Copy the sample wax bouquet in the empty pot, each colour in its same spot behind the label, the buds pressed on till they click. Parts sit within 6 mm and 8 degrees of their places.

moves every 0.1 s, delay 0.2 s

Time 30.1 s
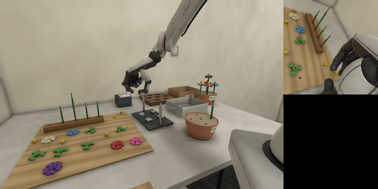C515 R485543412494600502405493529009t525545655i525589657m509561605r486557594l469555585e562424333

R448500511500495502500
R449501511500495502500
R448503512501494502500
R449504512501494502500
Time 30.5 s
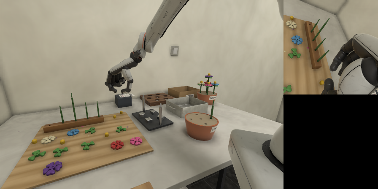C515 R465543417494600501403494523009t525545655i525589657m509561605r486557594l469555585e553430339

R454507511501496502500
R460509509501498502500
R472508506501499502500
R483507503501499502500
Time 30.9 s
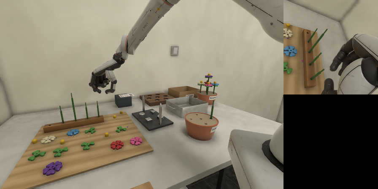C515 R443545421494600500401494515009t525545655i525589657m509561605r486557594l469555585e541443348

R493503501
hold
hold
hold
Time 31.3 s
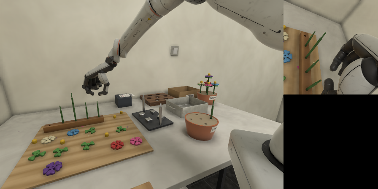C515 R434548423493600500401493513009t525545655i525589657m509561605r486557594l469555585e535449351

R501500500500500500500
hold
R501502498
R501508496
